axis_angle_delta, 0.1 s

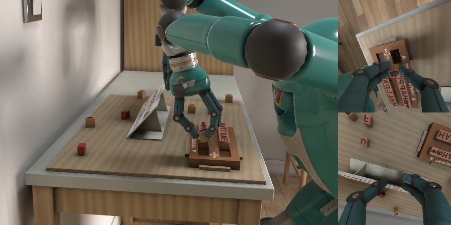R 451 -79 127, 1 2 -100, -19 98 1, 31, tips 0 -25 146, 12 23 146, -12 23 147. L 399 185 76, -30 5 -95, 85 -44 -29, 18, tips 0 18 146, 12 -16 146, -12 -18 147. Base. Camera 559 1097 382, -9 -96 -28, -100 8 3

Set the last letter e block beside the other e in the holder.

right position: 1.4 -5.5 0.0; rotation: -0.03 0.03 -1.00 12.0; gripper: 3.1; thumb: 0.0 0.0 0.0; index: 0.0 0.0 0.0; middle: 0.0 0.0 0.0
left position: 0.1 0.0 0.0; rotation: -0.29 0.46 -0.84 0.1; gripper: 0.3; thumb: 0.0 -0.3 -0.1; index: 0.0 0.0 0.0; middle: 0.0 0.6 -0.2
base: 0.0 0.0 0.0
